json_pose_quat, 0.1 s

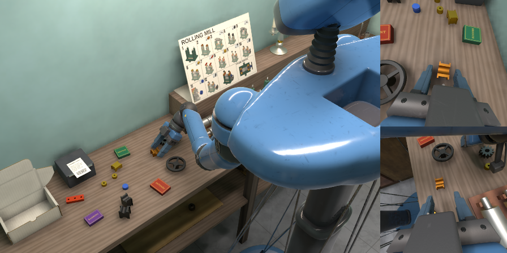R 429 -62 70, 11 67 -73, 99 -17 0, 50. L 596 133 19, 12 67 -73, 98 -17 0, 52. Base. Camera -411 781 1224, 57 -47 -67, -63 -78 1
{"right": {"position": [0.429, -0.062, 0.070], "rotation": [0.238, -0.711, -0.599, -0.279], "gripper": 0.050}, "left": {"position": [0.596, 0.133, 0.019], "rotation": [0.235, -0.712, -0.598, -0.282], "gripper": 0.052}, "base": [0.000, 0.000, 0.000]}

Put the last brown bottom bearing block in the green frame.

{"left": {"gripper": 0.012}}
